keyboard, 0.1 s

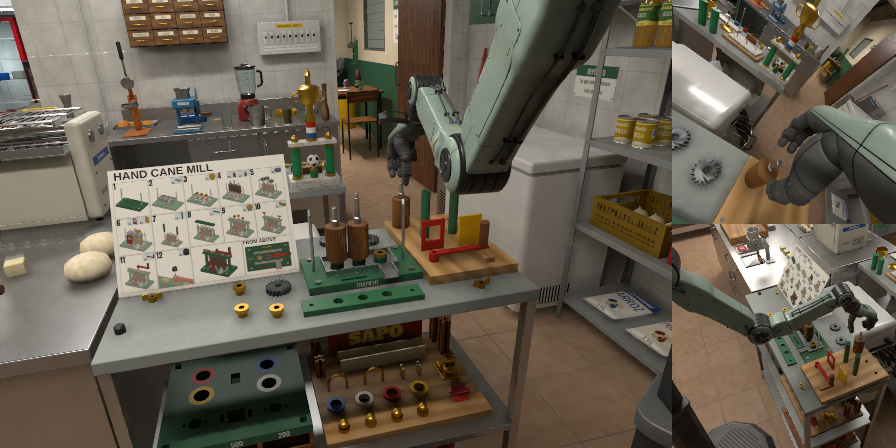R 158 360 1176, 0 100 -2, -17 2 99, 58, tips 19 18 149, 31 94 150, 8 95 150, -13 49 80. Camera 515, -2 39 92, 100 5 0

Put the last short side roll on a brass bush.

> f11 w2
